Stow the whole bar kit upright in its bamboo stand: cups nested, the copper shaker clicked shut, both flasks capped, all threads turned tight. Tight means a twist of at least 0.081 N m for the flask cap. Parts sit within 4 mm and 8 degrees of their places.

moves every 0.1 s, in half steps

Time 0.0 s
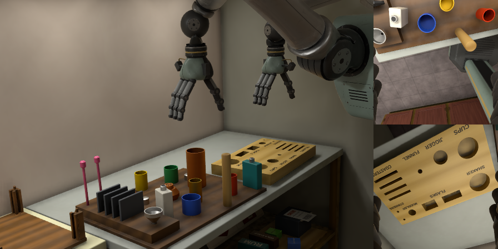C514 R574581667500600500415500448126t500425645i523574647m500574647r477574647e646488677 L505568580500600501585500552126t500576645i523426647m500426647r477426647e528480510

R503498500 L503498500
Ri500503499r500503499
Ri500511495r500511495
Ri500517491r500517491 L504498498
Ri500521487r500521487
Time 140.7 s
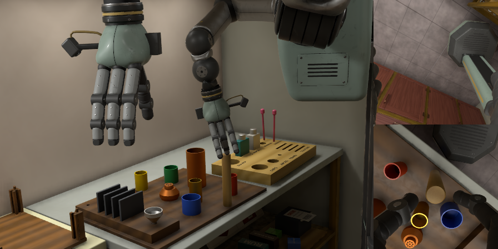C514 R523601588521598497502497400040t500470645i523603629m500528646r477599633e534502652 L476539430500600500525500597126t500576645i523426647m500426647r477426647e541452396

R502546501e486510492
R502550501
R503538500
R504528501
hold
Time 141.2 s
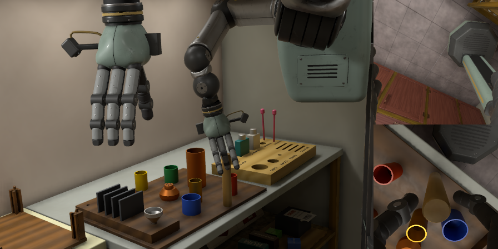C514 R523612589521598497502497400040t500470645i523603629m500528646r477599633e532506650 L476539430500600500525500597126t500576645i523426647m500426647r477426647e542452396

R502502501
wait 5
R504498501
hold
hold
hold
Rt500504500m500497500
Rt500507500m500493500
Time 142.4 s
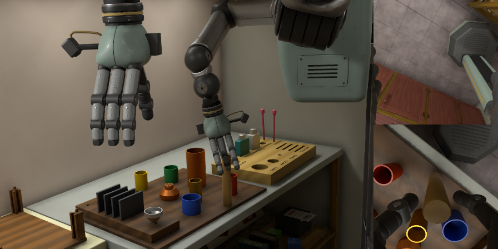C514 R523612589521598497502497400039t500471645i523603629m500528646r477599633e532506650 L476539430500600500525500597126t500576645i523426647m500426647r477426647e542452396

Rt500510500m500490500
Rt500502500m500498500
Rt500507498i500497503m500490497r500502498
Rt500502500i500499500m500498500r500504496
Rt500504500m500500501
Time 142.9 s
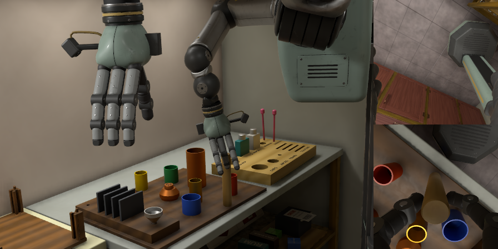C514 R523612589521598497502497400023t500478644i523602630m500519646r477598633e532506650 L476540430500600500525500597126t500576645i523426647m500426647r477426647e542452396

Rt500504499m500495499r500504496
Rt500509497i500499501m500485494r500501499
Rt500513495i500497503m500477490r500498502
Ri500495504r500495504
Rt500514495i500494505r500495504
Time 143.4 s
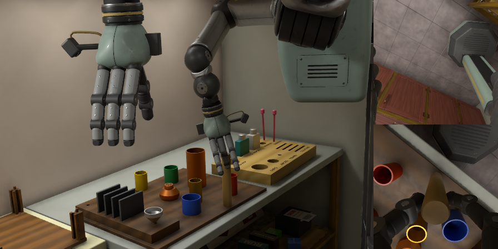C514 R523612589521598497502497400021t500480644i523596635m500518646r477595636e532506650 L476539430500600500525500597126t500576645i523426647m500426647r477426647e542452396

Ri500494504m500479492r500495503
Ri500495503r500496503
hold
R503488505i500501499r500496503
R504470511r500498501
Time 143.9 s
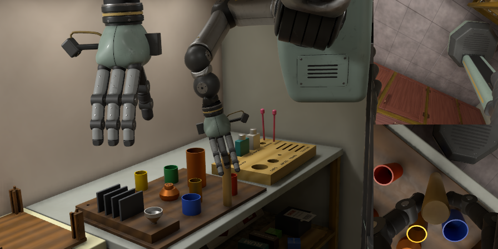C514 R523611589521598497502497400021t500480644i523585643m500518646r477590640e532506650 L476540430500600500525500597126t500576645i523426647m500426647r477426647e542452396

R504448527499498502500
R505432545499494504500
R506422561497492510500
R508424570495492516500
R510432577494490523500
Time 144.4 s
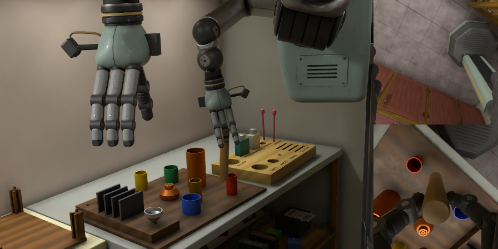C514 R524593602513599495507494400021t500480644i523584643m500518646r477584643e554497661 L476540430500600500525500597126t500576645i523426647m500426647r477426647e542452396

R511444580492490529500
R511452583492488529500
R508454586494488531500
R509460589497486526500
R509468594501484521500
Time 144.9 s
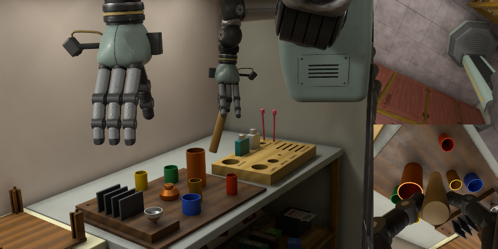C514 R525580625487598488521491403021t500480644i523584643m500518646r477584643e599505664 L476539430500600500525500597126t500576645i523426647m500426647r477426647e541452396

R510478600504482514500
R509488601508482503500e542494490
R512492601510482497500e517470495 Le499500502
R513494602511482496500e504464498 Le500502500
R515494594512482494500e496466502 Le501502498
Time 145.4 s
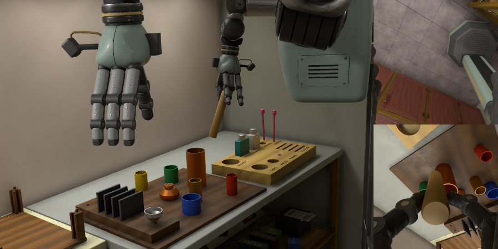C514 R528576653484598491538498407021t500480644i523584643m500518646r477584643e611504661 L476540430500600500525500597126t500576645i523426647m500426647r477426647e541452396

R515494581511484493500e488468503 Le500500500
R516496574509484492500e482470503
R516496569510486490500e482474503
R517498565510488490500e478472503
R519498563509486489500e479476504
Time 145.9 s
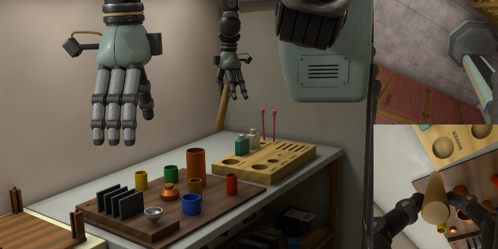C514 R532576675493600498551502414021t500480644i523584643m500518646r477584643e607496662 L476540430500600500525500597126t500576645i523426647m500426647r477426647e541453396

R523496567509486489500e479478504
R528498574509486489500e478476503
R536500577510484487500e479474501
R547500583510482485500e477470500
R555500582508482486500e477458497
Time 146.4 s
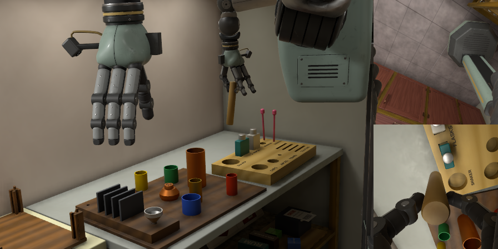C514 R541576696505600505563501423021t500480644i523584643m500518646r477584643e601488662 L476539430500600500525500597126t500576645i523426647m500426647r477426647e542452396

R563500581508484486500e479444491
R570500573507484488500e479440488
R579502565506484489500e489454488
R580516556506486492500
R570544543504490495500
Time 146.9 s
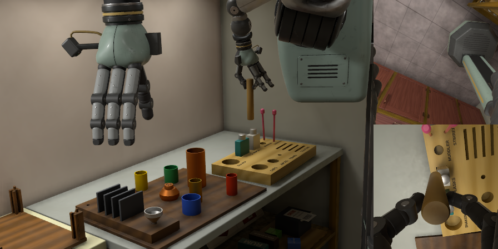C514 R560578716514598512574497433021t500480644i523584643m500518646r477584643e598477660 L476539430500600500525500597126t500576645i523426647m500426647r477426647e542452396

R558568533502492497500
R543582524501494498500
R530580514501496498500
R518560506
R510536500
